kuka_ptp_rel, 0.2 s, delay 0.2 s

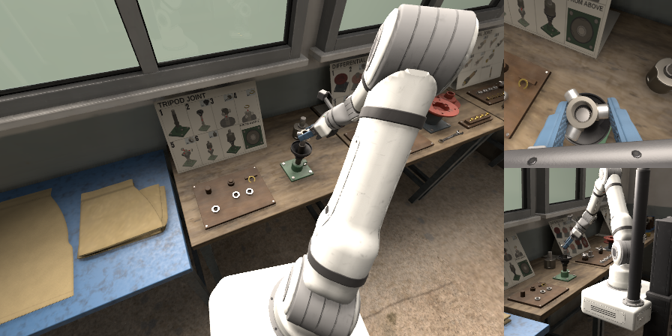R joints 33 29 109 56 46 63, 584 -178 1021, 46 41 -79, 67 -74 0, 45. Torso joints 548. Camera 0 135 1575, 63 -12 -77, -19 -98 0

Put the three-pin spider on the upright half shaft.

PTP_REL {A1 -0.01, A2 -0.06, A3 0.03, A4 -0.13, A5 0.10, A6 0.13}
GRIP(35.5)
